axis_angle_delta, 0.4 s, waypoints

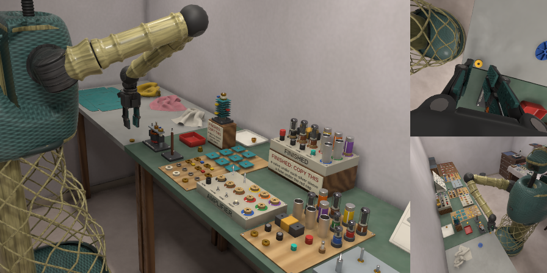R 454 30 96, -1 0 -100, 100 -1 -1, 32. Base. Camera -321 -1737 819, 52 77 -38, 83 -55 2

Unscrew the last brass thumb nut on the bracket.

position: 2.0 -3.5 6.8; rotation: 0.01 -0.01 -1.00 5.5
base: 0.0 0.0 0.1
